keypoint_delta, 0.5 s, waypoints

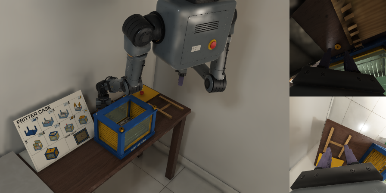R 311 945 1573, 0 100 0, -13 0 -99, 42. L -178 1118 1371, 3 98 -18, 99 0 16, 40. Base. Camera 1195, 4 57 82, 100 -7 0

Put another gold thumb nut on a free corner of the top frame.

R507501510497500500500500500 L501510497498500501498500501 B500500500
